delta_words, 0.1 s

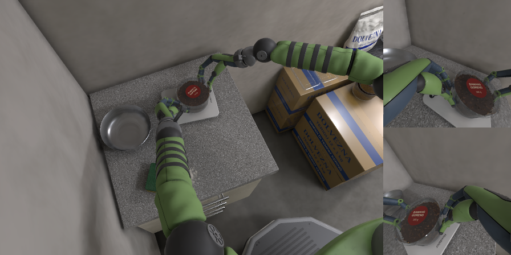R 18 940 590, -51 74 -45, -61 7 79, 31, tips 15 18 147, 23 64 145, 6 63 144. L -76 940 493, 43 74 51, 81 -7 -59, 31, tips 15 -18 147, 23 -64 144, 6 -63 144. Camera 1000, -4 91 40, 100 4 0

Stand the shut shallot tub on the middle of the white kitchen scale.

R left 2 down 1 near 4 ccw 1 open 1t502499500i501500500m500500499 L right 4 down 1 away 2 cw 1 open 1t502500500i501499501m500500499
